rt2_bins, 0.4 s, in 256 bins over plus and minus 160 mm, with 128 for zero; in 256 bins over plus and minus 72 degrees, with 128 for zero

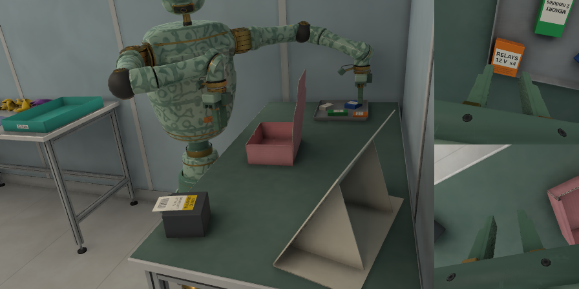R 424 -102 191, 0 -1 -100, -44 90 -1, 30. L 384 644 95, 0 0 -100, -62 78 0, 35. Base. Camera 1439 -661 595, -82 43 -38, 50 86 -12

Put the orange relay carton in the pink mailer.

0 128 128 128 128 128 128 186 127 128 87 128 128 126 103 128 128 128
